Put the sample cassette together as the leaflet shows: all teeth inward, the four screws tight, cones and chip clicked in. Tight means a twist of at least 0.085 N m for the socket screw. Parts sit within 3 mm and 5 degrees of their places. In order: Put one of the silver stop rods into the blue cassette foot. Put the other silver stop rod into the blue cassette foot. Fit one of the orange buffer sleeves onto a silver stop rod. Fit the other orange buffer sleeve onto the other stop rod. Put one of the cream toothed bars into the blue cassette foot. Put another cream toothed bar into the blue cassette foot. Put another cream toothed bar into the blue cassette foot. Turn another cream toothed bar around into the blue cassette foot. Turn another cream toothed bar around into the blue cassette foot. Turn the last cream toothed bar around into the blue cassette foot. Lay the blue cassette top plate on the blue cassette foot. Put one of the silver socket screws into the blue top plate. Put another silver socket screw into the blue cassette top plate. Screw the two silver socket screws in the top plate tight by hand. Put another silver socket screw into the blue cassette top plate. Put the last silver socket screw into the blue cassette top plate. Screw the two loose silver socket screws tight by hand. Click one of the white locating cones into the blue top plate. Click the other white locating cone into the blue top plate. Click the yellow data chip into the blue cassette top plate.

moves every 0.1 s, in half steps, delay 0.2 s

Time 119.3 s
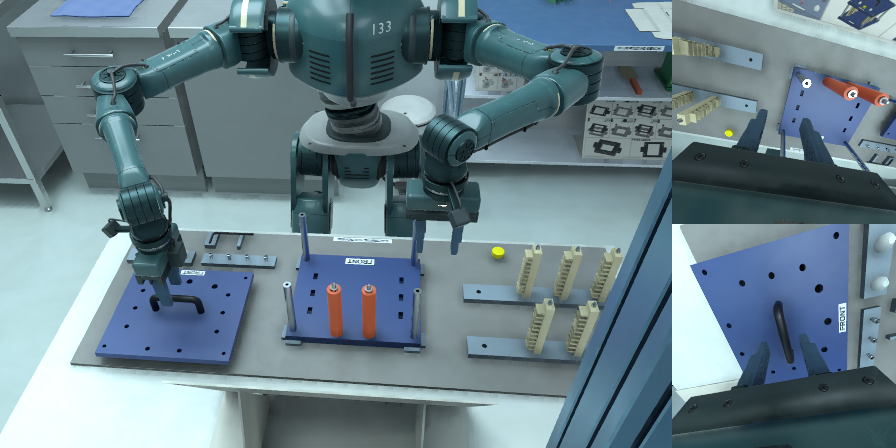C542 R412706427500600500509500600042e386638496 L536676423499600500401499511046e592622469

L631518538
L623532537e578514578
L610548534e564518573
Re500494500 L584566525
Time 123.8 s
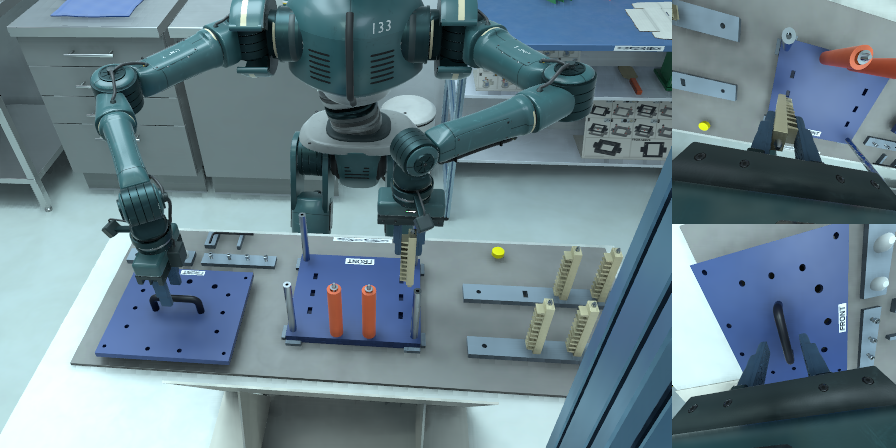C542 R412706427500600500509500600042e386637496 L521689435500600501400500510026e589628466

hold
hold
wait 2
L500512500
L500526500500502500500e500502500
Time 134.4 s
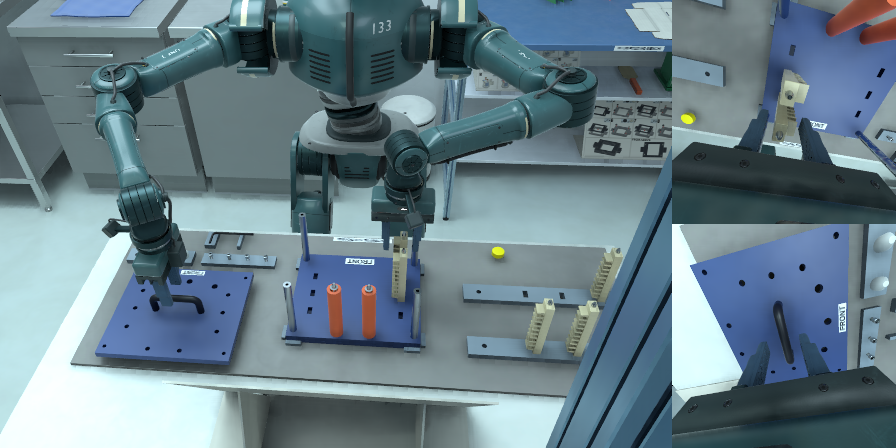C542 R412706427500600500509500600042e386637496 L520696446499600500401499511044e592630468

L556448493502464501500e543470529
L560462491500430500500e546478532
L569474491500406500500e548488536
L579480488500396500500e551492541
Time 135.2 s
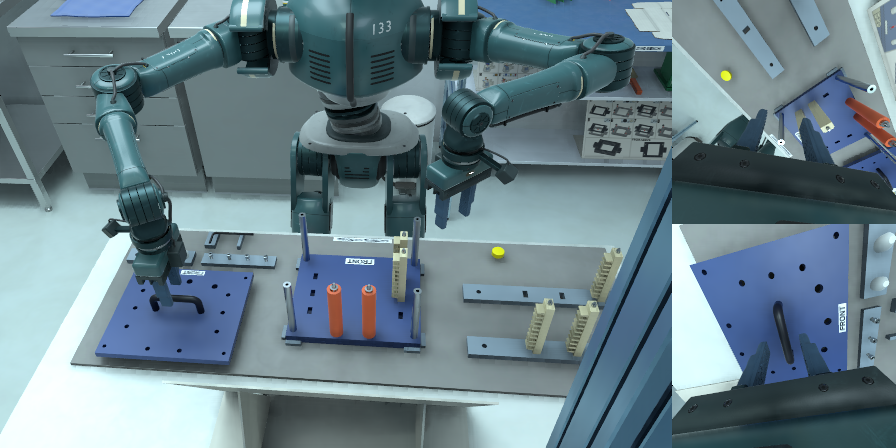C542 R412706427500600500509500600042e386637496 L545677442499600500424499435047e610622481

L612488483501392498500
L607490486500392500500e533502547
L598492487498390499500e529502543
L593496487500390500500e521504534
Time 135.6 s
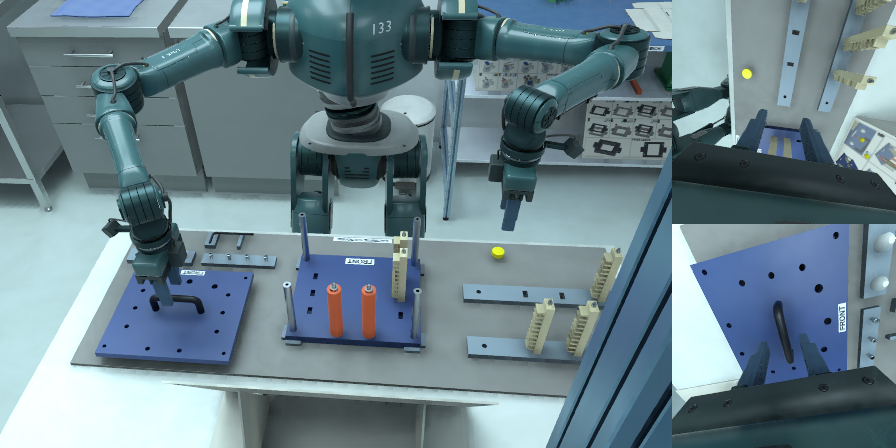C542 R412706427500600500509500600042e386637496 L568675439499600500493500400047e621624493

L594502486501404498500
L600506485501418498500
L602518485500416500500
L598532487500410500500
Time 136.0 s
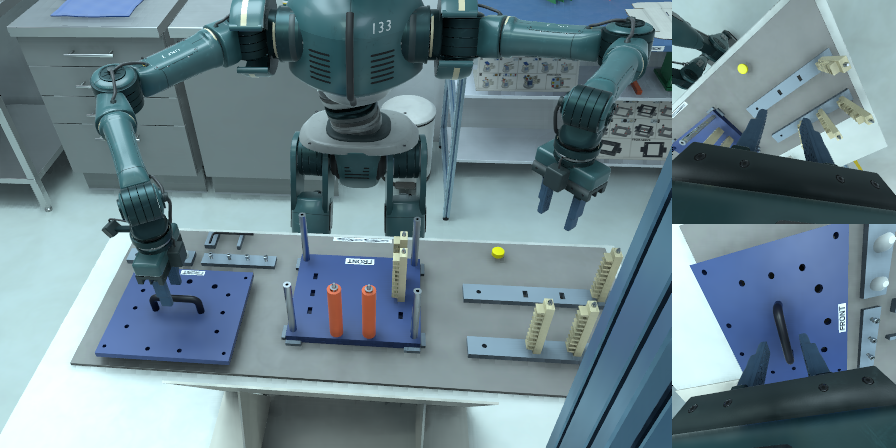C542 R412706427500600500509500600042e386637496 L588674436500600500564500423047e626625501

L581556488500418497500
L562572490500436497500
L539584494500464500500
L522582495
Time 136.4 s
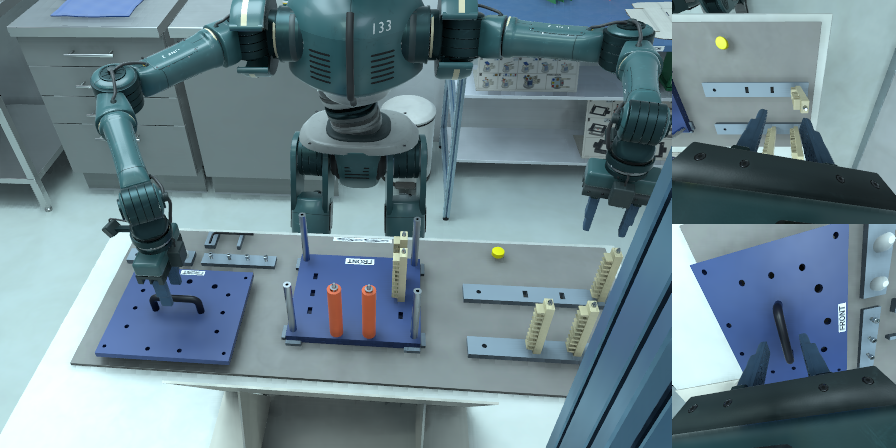C542 R412706427500600500509500600042e386637496 L608681433501600500597499474047e628628506

L510570498
L501554498e497506497
L500534500498500499500e498502496
L498518499e498498499
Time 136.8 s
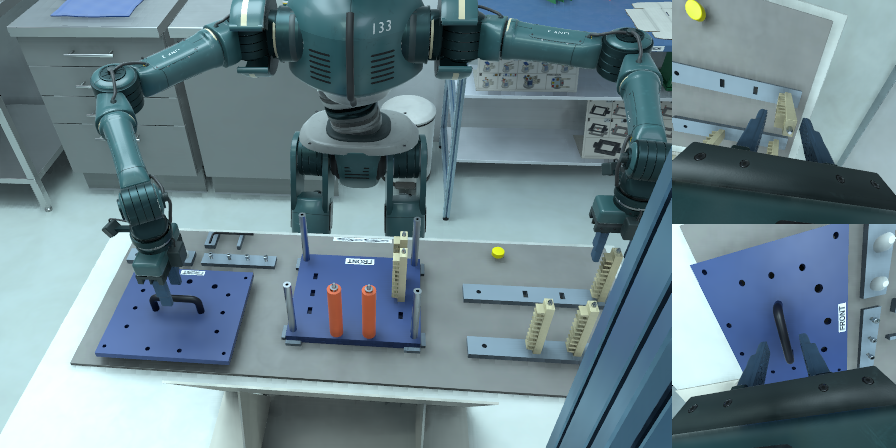C542 R412706427500600500509500600042e386637496 L614697432500600501599500490047e628632505

hold
hold
hold
hold
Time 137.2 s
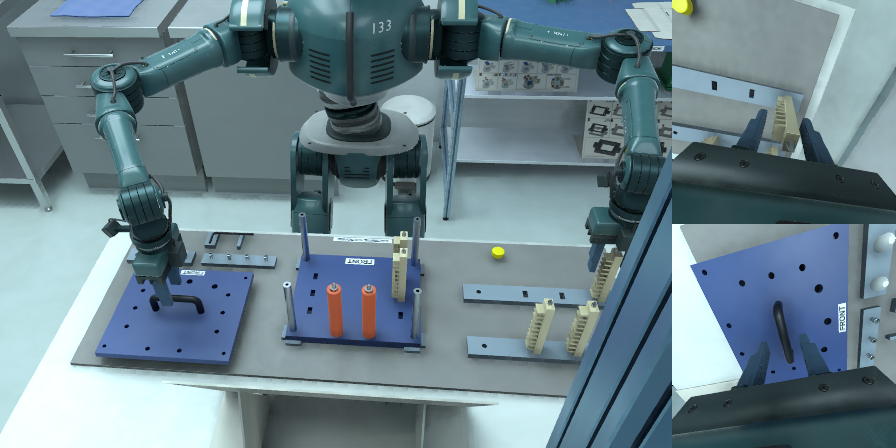C542 R412706427500600500509500600042e386636496 L614702433501600500599499490047e628632505

hold
L500502500
L501504498500500500460
L501504498500500500460
L500502500500500500460
L499502502500500500467
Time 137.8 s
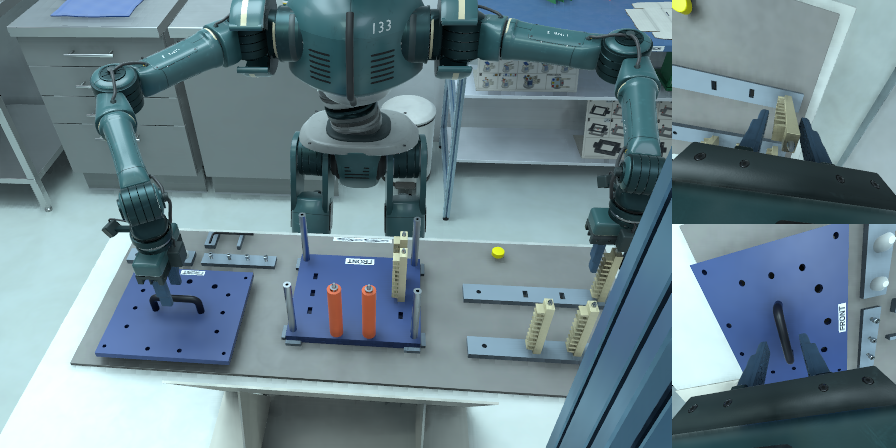C542 R412706427500600500509500600042e386636496 L614702432501600500599499490038e628632505

hold
hold
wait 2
L500488500
L498474499
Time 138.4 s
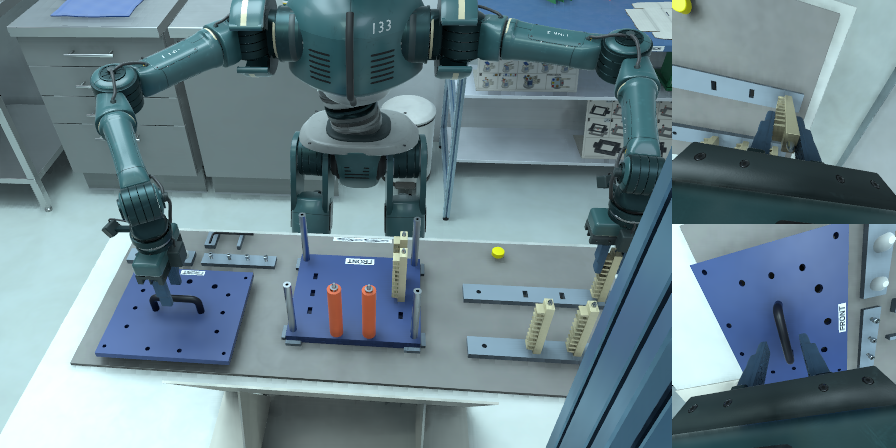C542 R412706427500600500509500600042e386636496 L614703432501600500599499490026e628632505

L496458499
L484448500
L456450496
L423460492
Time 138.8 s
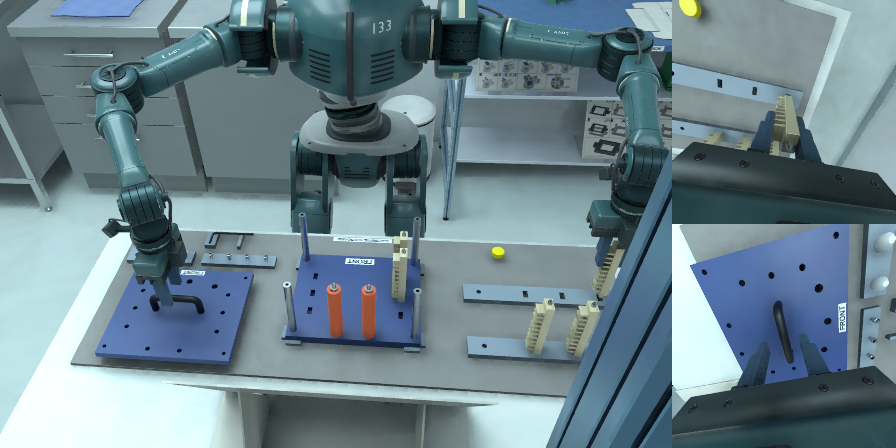C542 R412706427500600500509500600042e386637496 L614697432501600500599499490026e628631505

L396476489
L381488488
L373496488e463484442
L369500487
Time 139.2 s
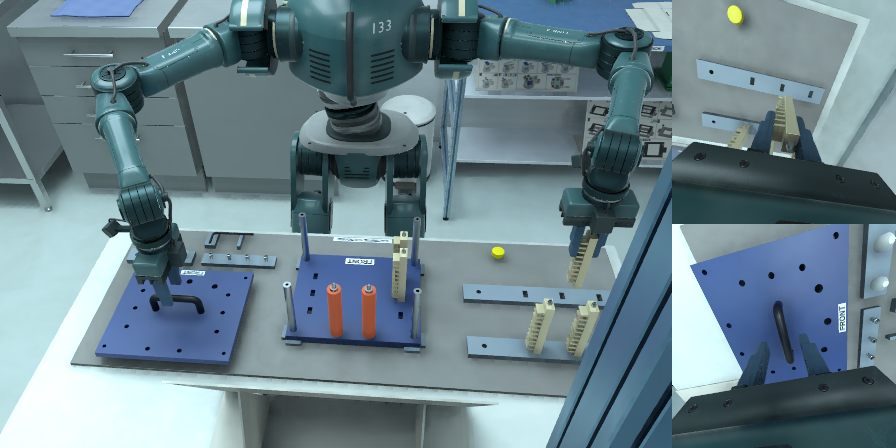C542 R412706427500600500509500600042e386636496 L596689431501600500599499490026e626629501

L366498488
L367500489
L369500487
L369500487
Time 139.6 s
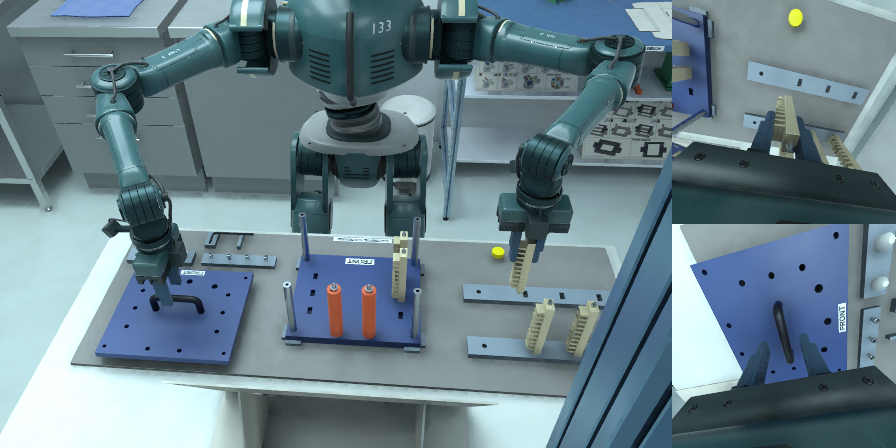C542 R412706427500600500509500600042e386637496 L569689428501600500599499490026e617627488

L370500489e420492439
L373498488e413490444
L380498489e413494451
L390500490e416500460
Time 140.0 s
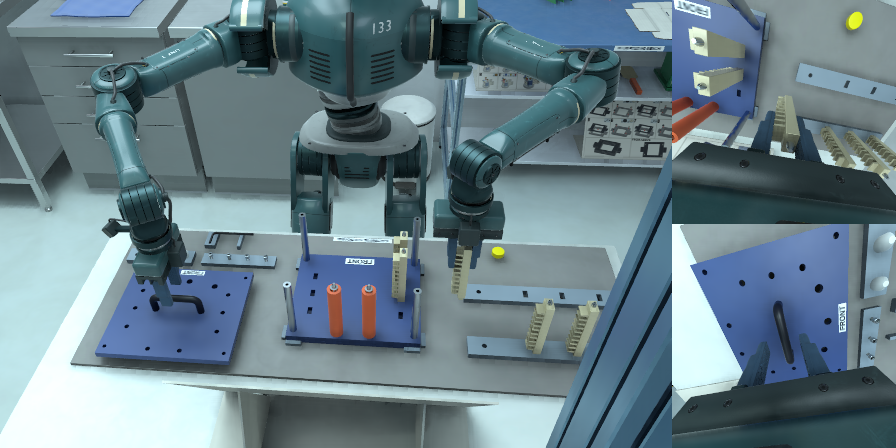C542 R412706427500600500509500600042e386637496 L542689426501600500599499490026e602626474

L411500493e428500470
L436502495
L463504497
L486508498
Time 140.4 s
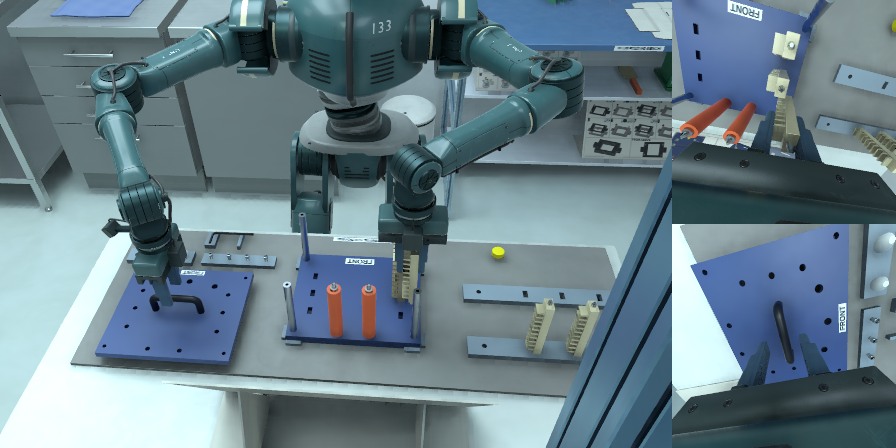C542 R412706427500600500509500600042e386636496 L520689424501600500599499490026e584625465

L498506499
hold
hold
hold
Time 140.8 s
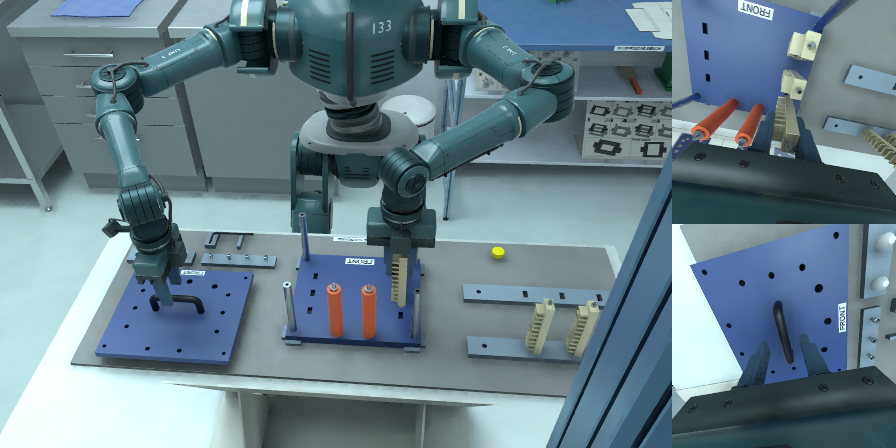C542 R412706427500600500509500600042e386637496 L517691423501600500599499490026e580626463

hold
L500512500
L498524499
L498534499
L500532500499500502500
L499528502
L500522500
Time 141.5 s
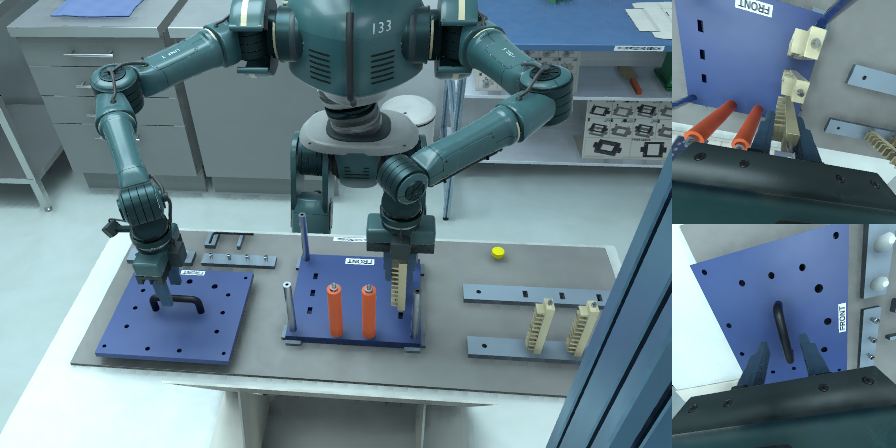C542 R412706427500600500509500600042e386637496 L517695423501600500599499490026e579628463

L500520500
L500518500
L500510500
hold
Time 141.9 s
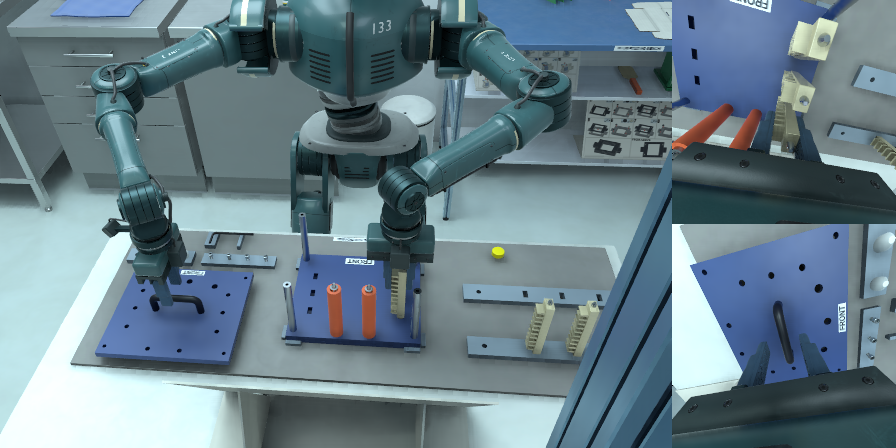C542 R412706427500600500509500600042e386637496 L517700423500600500599500490026e579630463

hold
L500502500500500500518
hold
hold
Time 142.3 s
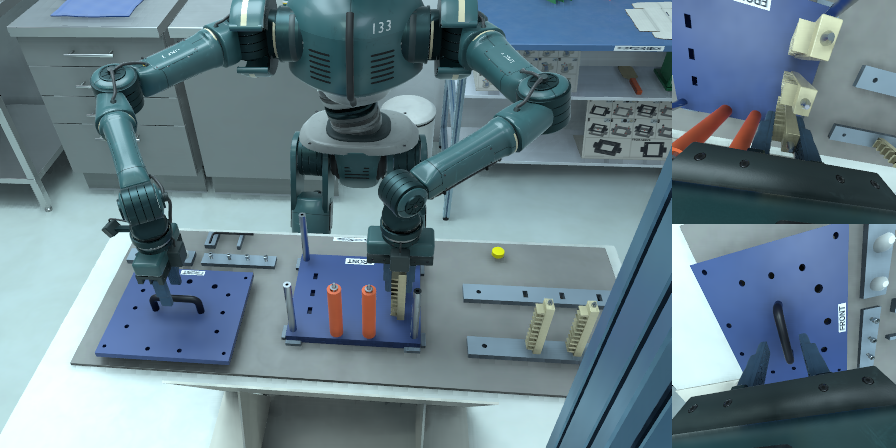C542 R412706427500600500509500600042e386637496 L517701423500600500599500490026e579631463

hold
hold
hold
L500492500
L500478500
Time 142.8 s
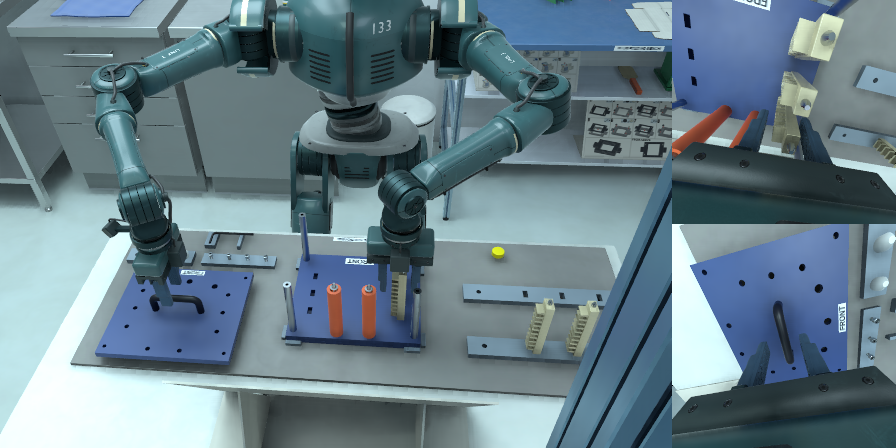C542 R412706427500600500509500600042e386637496 L517701423500600500599500490044e579631463

L503456500
L510434498
L529420491500500500503
L557416480
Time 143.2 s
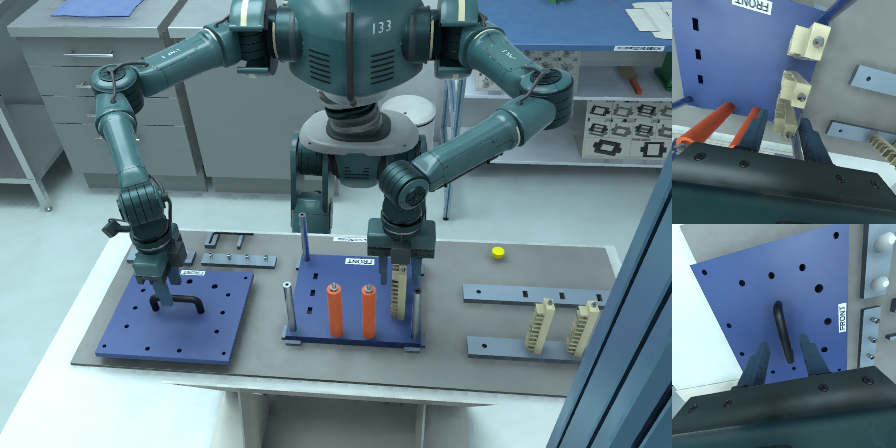C542 R412706427500600500509500600042e386637496 L518695423500600499599500490044e580629463

L586426471
L607446465
L619466460
L626480458
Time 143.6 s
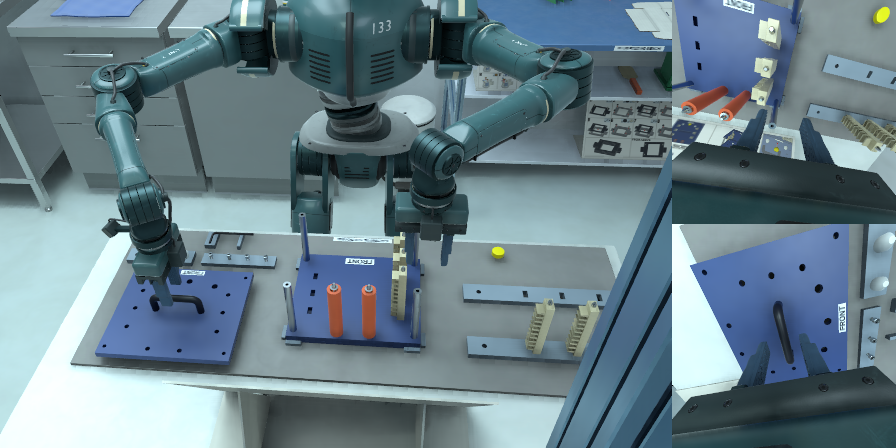C542 R412706427500600500509500600042e386637496 L531679419500600499599500490047e587622467

L626492458e541498522
L622508460
L609530462
L593560469
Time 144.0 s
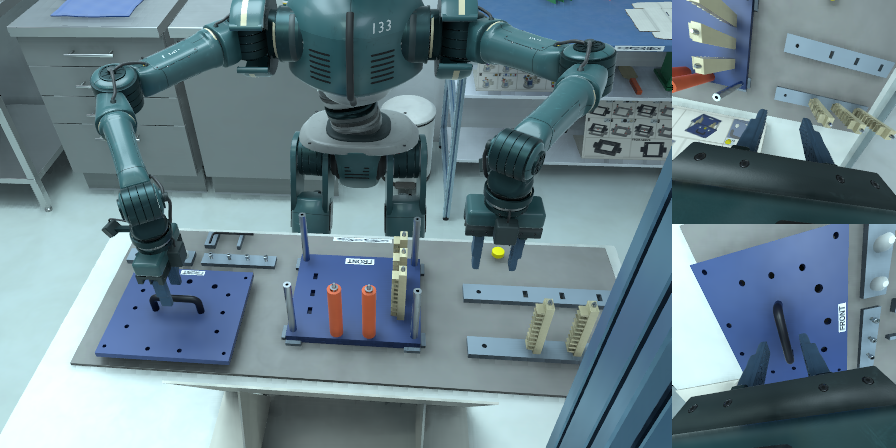C542 R412705427500600500509500600042e386636496 L557676410500600500599500490047e598621472

L568580476
L541590486
L519582493
L508568497
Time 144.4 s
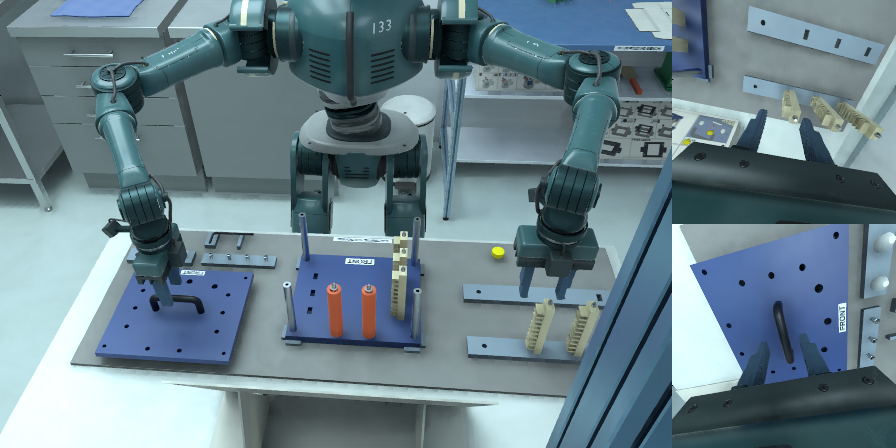C542 R412706427500600500509500600042e386636496 L574688404500600500599500490047e602627474

L501546498
L500528500
L498512499
hold
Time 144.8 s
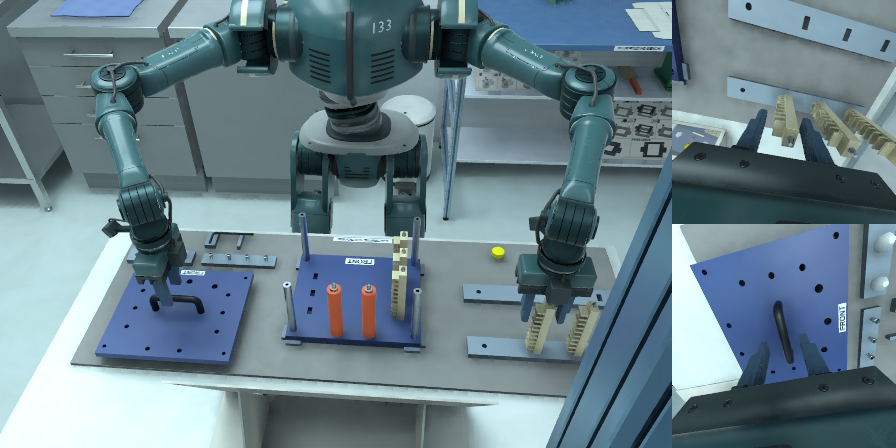C542 R412706427500600500509500600042e386636496 L576701403500600500599499490047e602633473

hold
L499500502
hold
hold
hold
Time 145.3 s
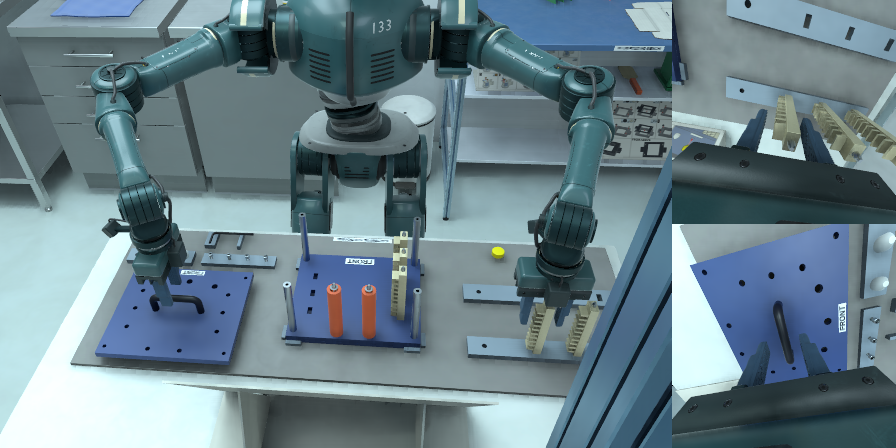C542 R412706427500600500509500600042e386636496 L576702403501600499599499490047e601634473

L500502500501500498500
L503506500501500498460
L502506501500500500460
L500502500500500500460
L500498500500500500463
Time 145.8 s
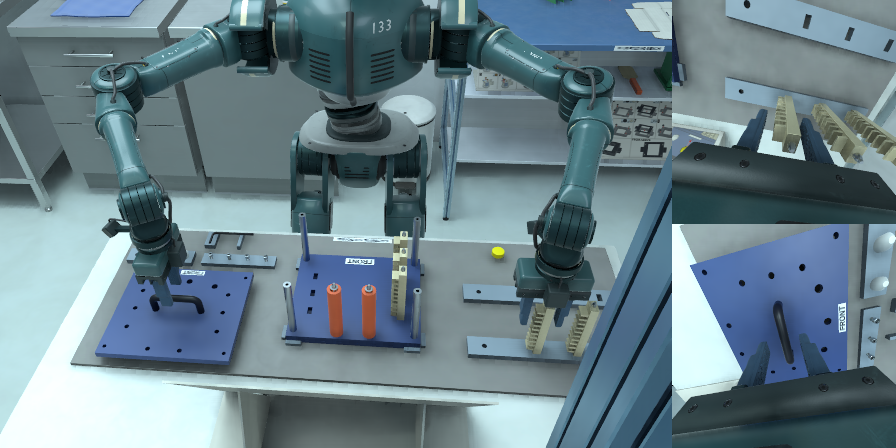C542 R412706427500600500509500600042e386636496 L576703403501600500599499490041e601634473

hold
hold
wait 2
L500488500
L500474500
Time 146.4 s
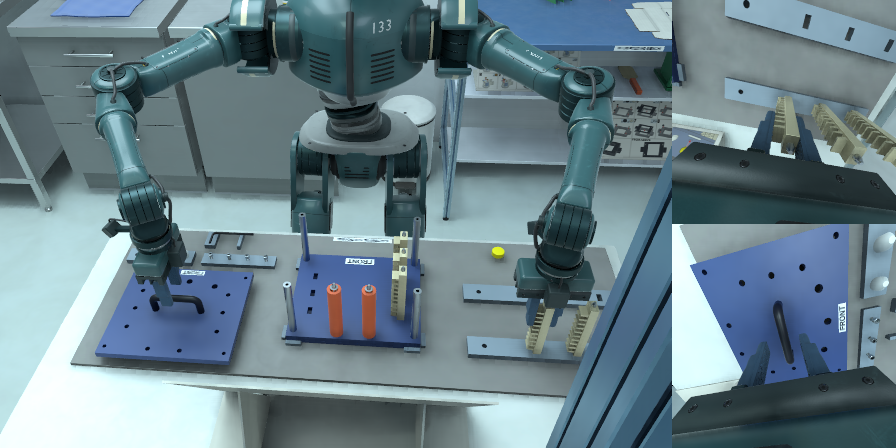C542 R412706427500600500509500600042e386636496 L576703404501600500599499490026e601634473

L496458502
L490448502
L476440506
L461438509500508500500
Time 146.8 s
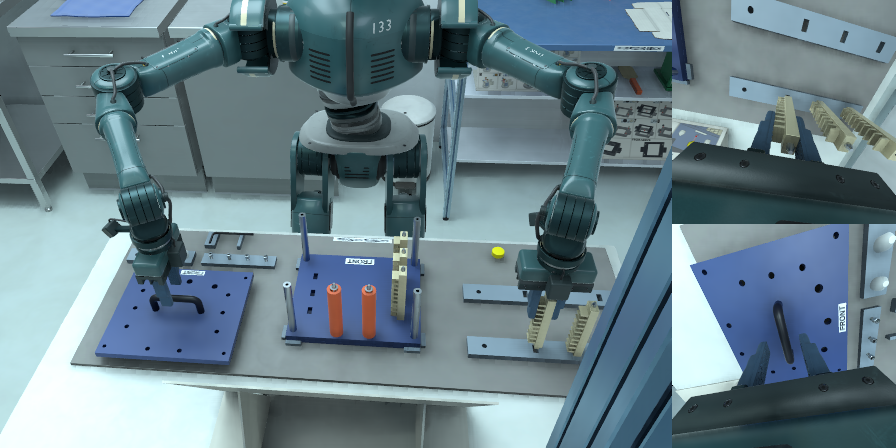C542 R412706427500600500509500600042e386636496 L576697404501600500599499490026e602632474

L447440513500540500500
L437442515500576500500e484470491
L426444518500592500500e478468489
L416442521500594500500
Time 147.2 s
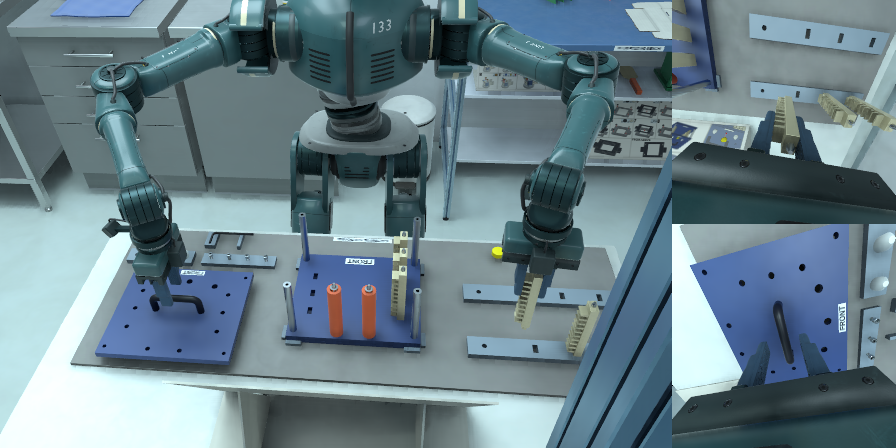C542 R412706427500600500509500600042e387636496 L567684406501600499596499471026e601627473

L405438521500594500500
L398434523500594500500
L397436525500596500500
L394442525502598501500
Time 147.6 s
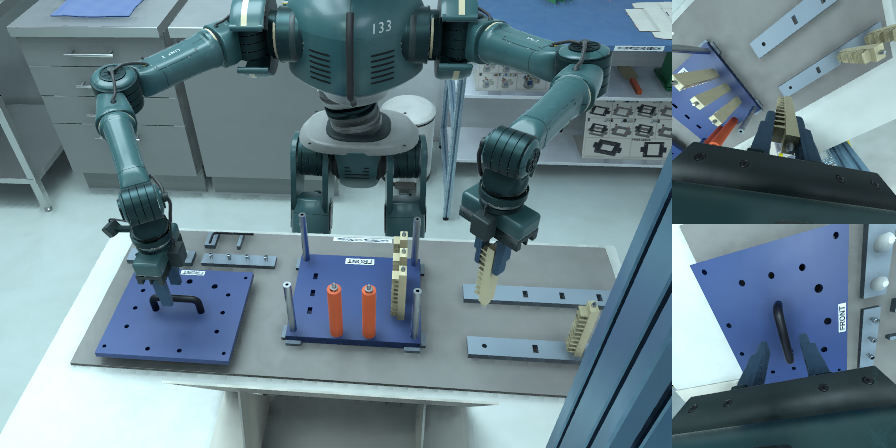C542 R412706427500600500509500600042e386637496 L549672410501600499556499417026e595621471

L390456527502602501500
L387474527500606500500
L386496529500606500500
L386516529500602500500
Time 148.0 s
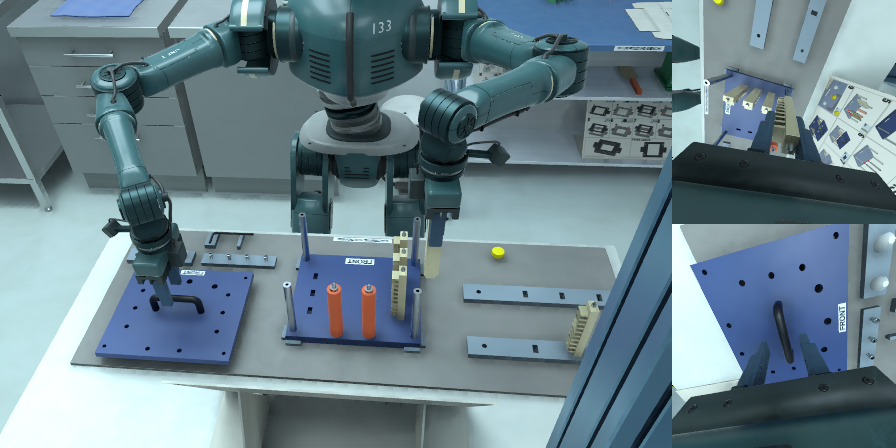C542 R412706427500600500509500600042e386637496 L526661415500600499487499401026e584616466

L387536527500600500500
L391548525500596500500
L401552523500594500500
L411552524500594500500e430522495
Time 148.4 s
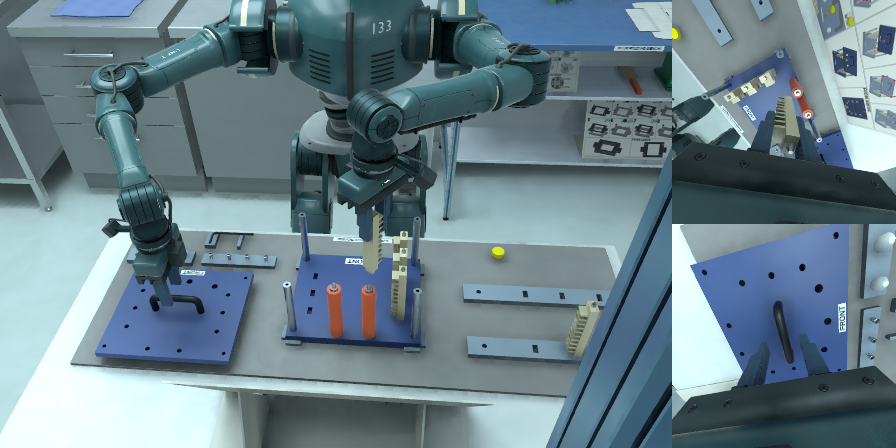C542 R412706427500600500509500600042e386637496 L503665421500600500423500436026e568618462

L425550520499588502500
L433550516499578502500
L447554513500548500500
L460556510500518500500
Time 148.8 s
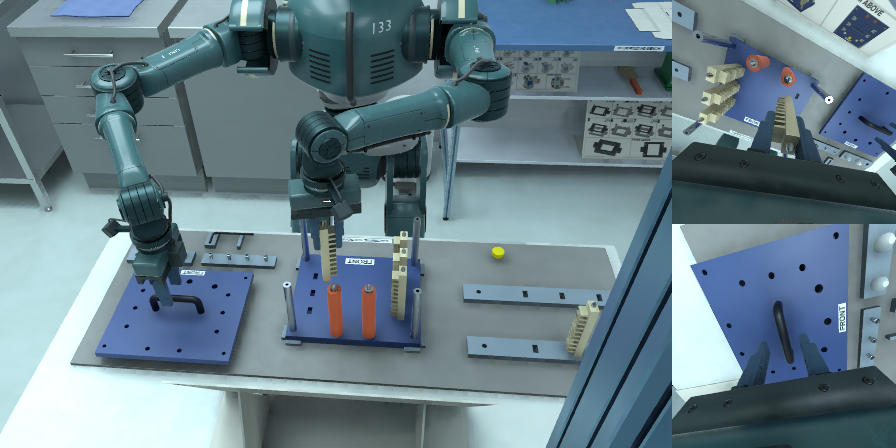C542 R412706427500600500509500600042e386636496 L485676425499600500400499496026e553623461

L475552505
L489542504
L497530500
L500516500500500500500
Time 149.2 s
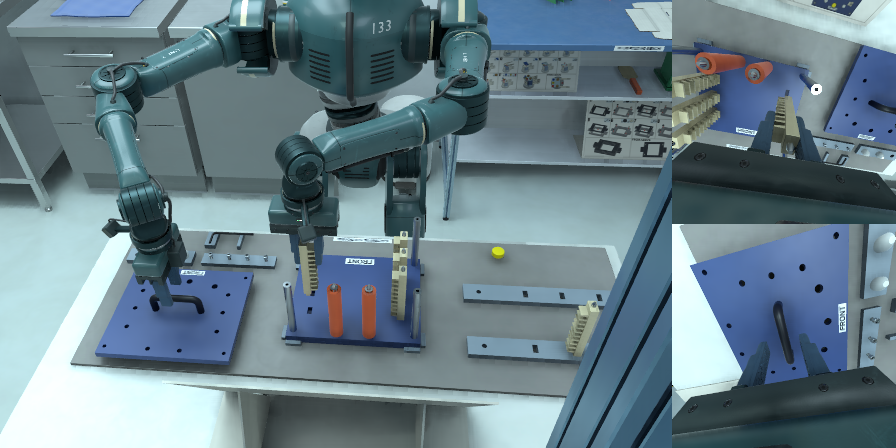C542 R412706427500600500509500600042e386637496 L477687427499600500401499510026e545629461

L500506500
hold
hold
hold
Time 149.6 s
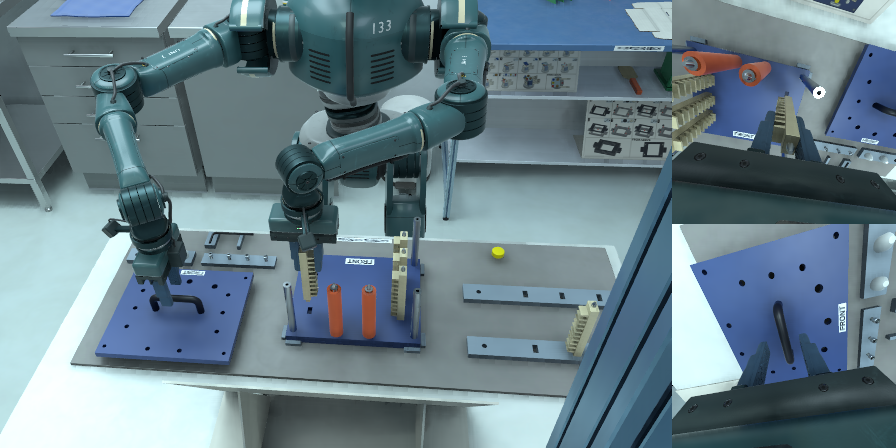C542 R412706427500600500509500600042e386637496 L477691427499600500401499510026e544631461

hold
L501512498
L501526498
L501534498
L500534500
L500530500
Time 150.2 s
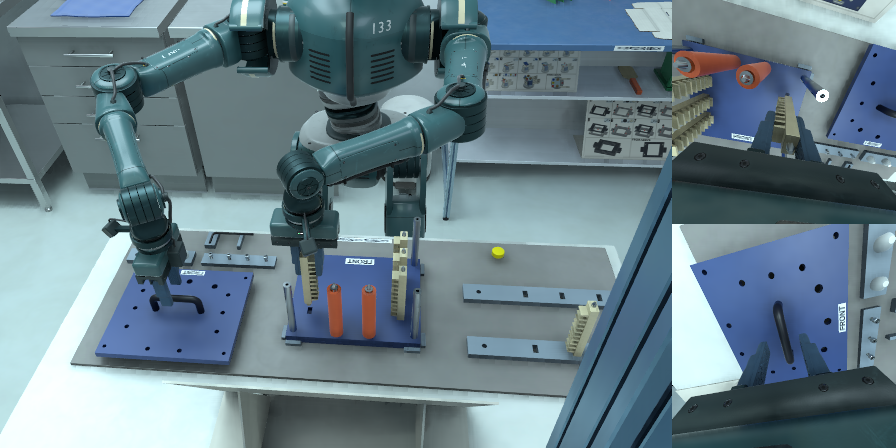C542 R412706427500600500509500600042e386637496 L477694427499600500401499510026e544633461

L500524500
L500518500
L500516500
L500510500
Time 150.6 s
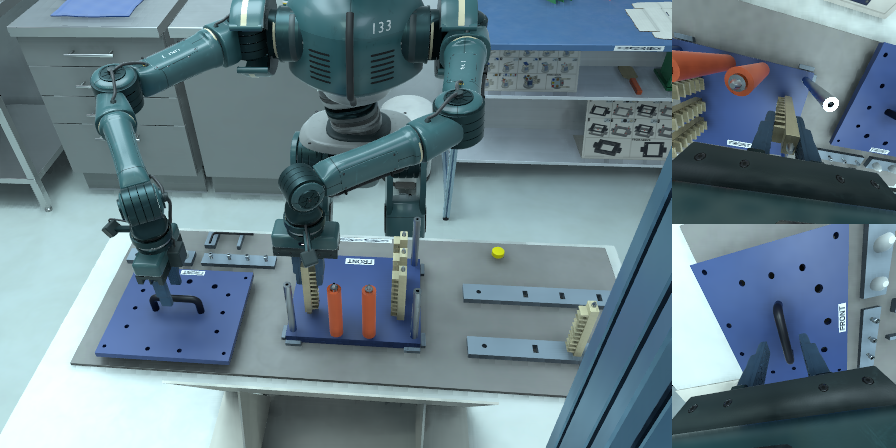C542 R412706427500600500509500600042e386637496 L477700427499600500401499510026e544636461

hold
hold
L500502500500500500518
hold
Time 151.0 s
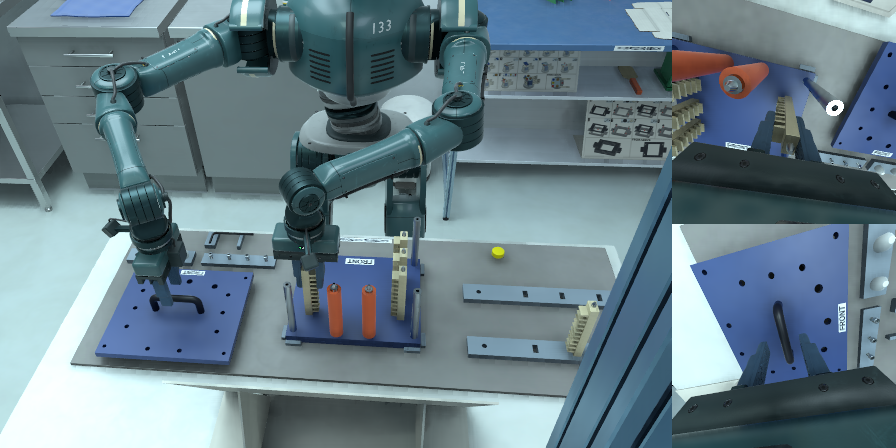C542 R412706427500600500509500600042e386637496 L477701427499600500401499510026e544637461

hold
hold
L500492500
L500478500
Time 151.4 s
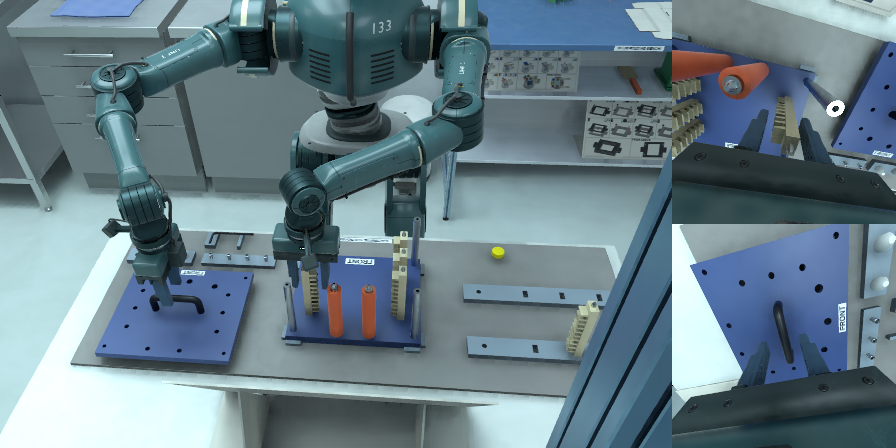C542 R412706427500600500509500600042e386637496 L477702427499600500401499510044e544637461

L501458498
L504436498
L515420497
L531408495
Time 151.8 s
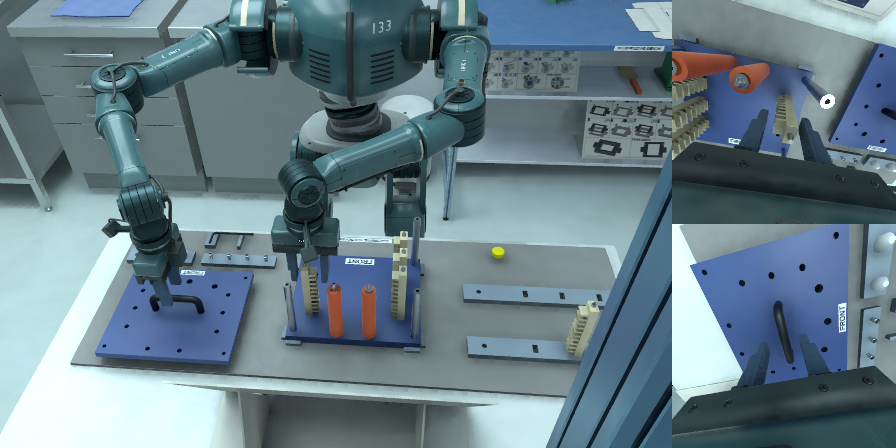C542 R412706427500600500509500600042e386637496 L477696427499600500401499510044e544635461

L552418489500476500503
L574438482500434500500
L595462479500408500500
L609482475500404500500
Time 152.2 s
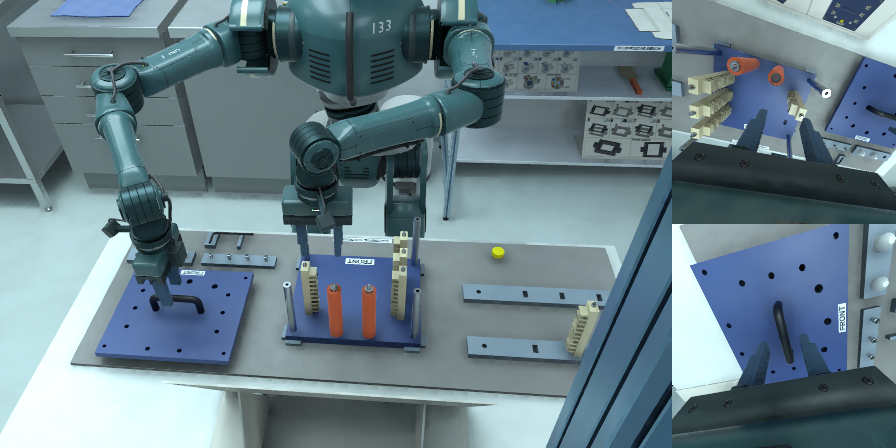C542 R412706427500600500509500600042e386637496 L485678425499600499400499498047e551626461

L617494474503414500500
L617500474503426500500
L614500474500422500500
L612500475500406500500e574490521
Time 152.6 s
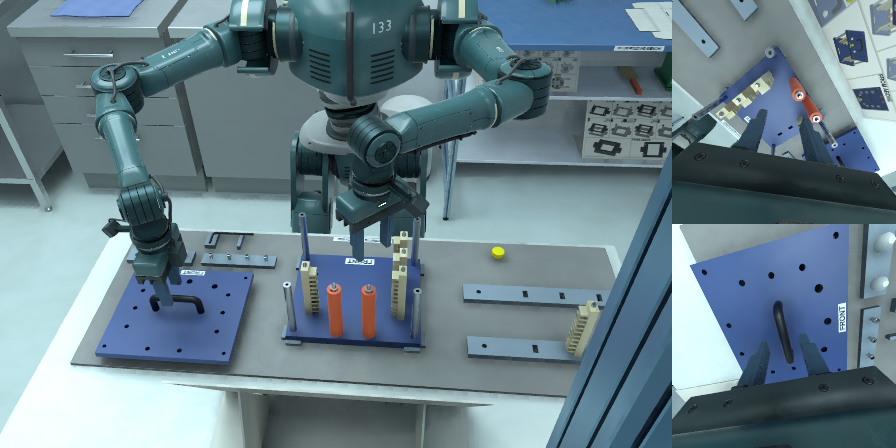C542 R412706427500600500509500600042e386637496 L508675420499600500422499438047e569623461

L614498474500394500500
L618498473500394500500
L624500472500400500500
L627500472501402498500
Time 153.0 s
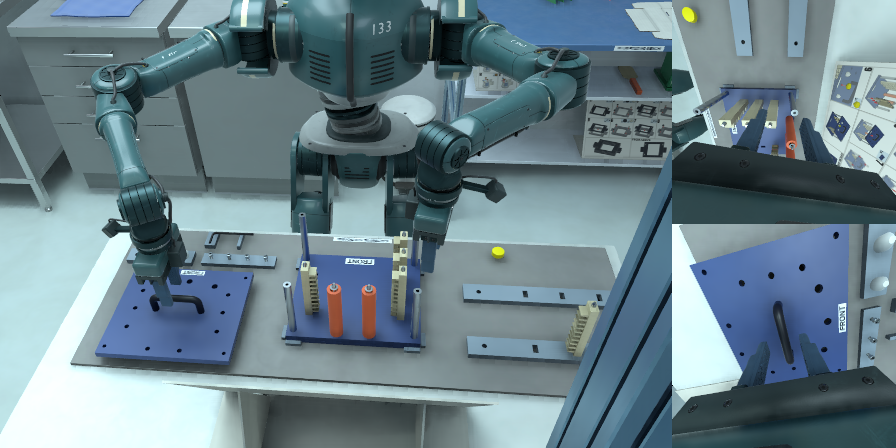C542 R412706427500600500509500600042e386637496 L532675415499600499479499402047e586622466

L626500473501402498500
L623500474500402500500
L619502475500404500500
L610504476500404500500
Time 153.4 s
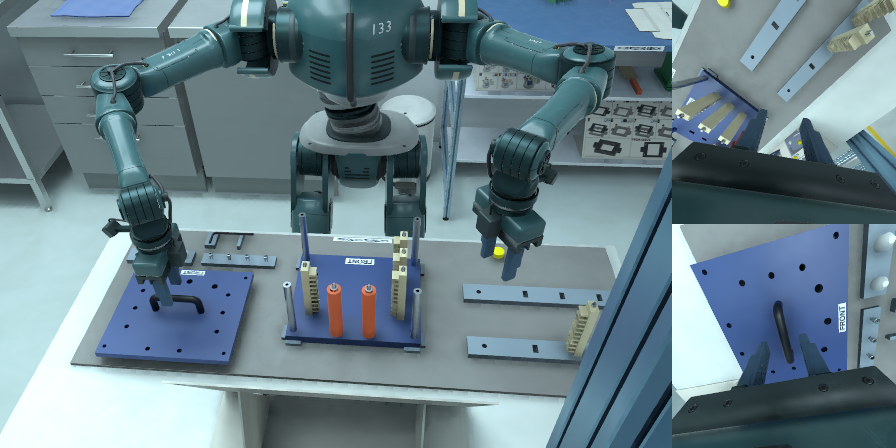C542 R412706427500600500509500600042e386637496 L558675409500600499549499413047e598622472

L598512478501404498500
L584522482500404497500
L571540485498426499500
L563560485498462499500
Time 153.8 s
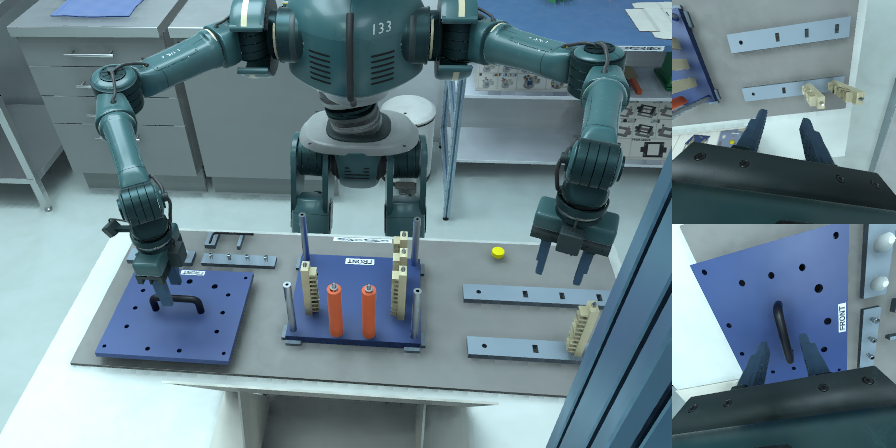C542 R412706427500600500509500600042e386637496 L581676404500600500594500465047e604624476

L549578489e503528500
L529584494e500530497
L514578496e497530495
L504562498e495526496
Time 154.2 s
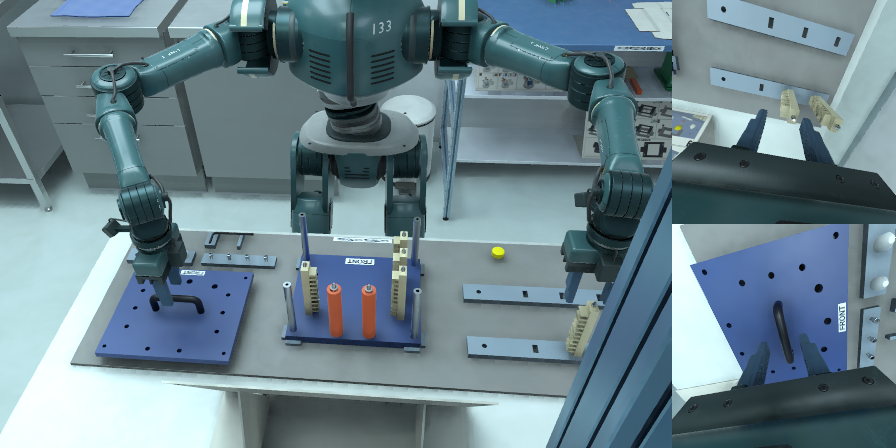C542 R412705427500600500509500600042e386637496 L592689402501600500599499490047e605629476

L501542498
L500526500
L500512500
hold
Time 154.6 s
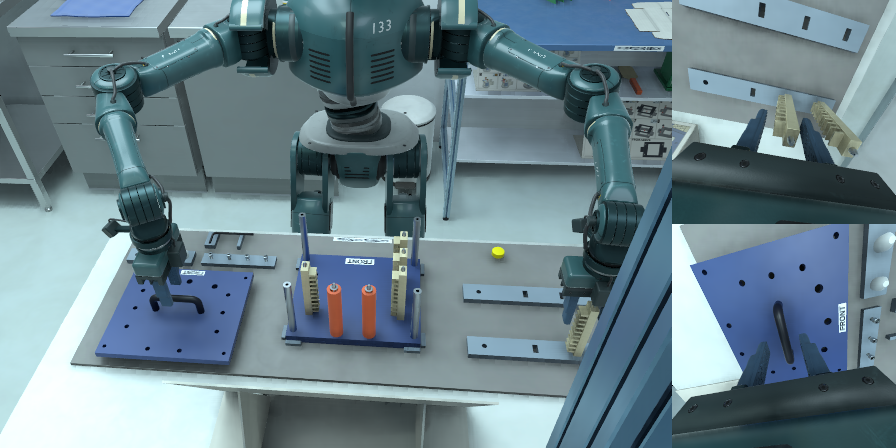C542 R412706427500600500509500600042e386636496 L594701402501600500599499489047e604634475

L500500500
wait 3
L500502500
L500504500502500501460
L500504500502500501460
L500502500500500500460
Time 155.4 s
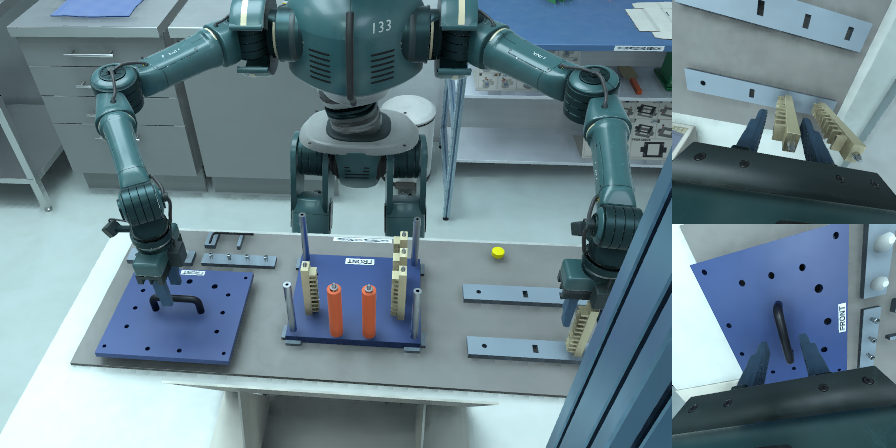C542 R412706427500600500509500600042e386636496 L594702402501600500599499489047e604635475

L500500500500500500462
hold
hold
hold
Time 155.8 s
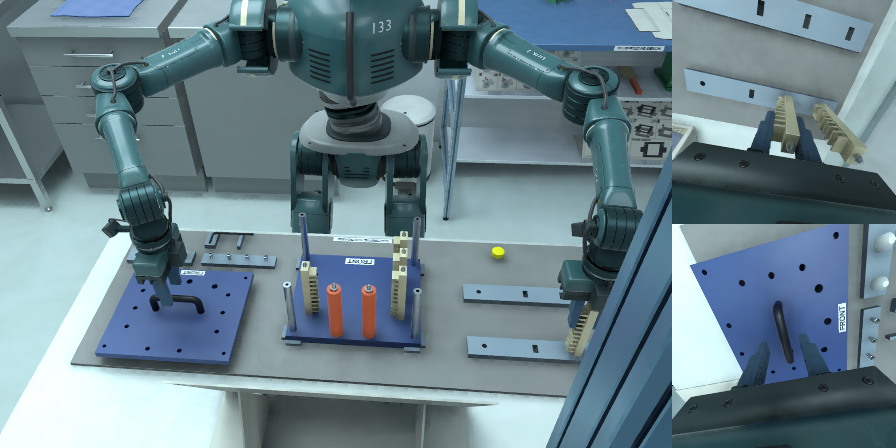C542 R412706427500600500509500600042e386636496 L594703402501600500599499489026e604635475

L500500500
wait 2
L500488500
L500472500
L496452502
L486440504
L470436511
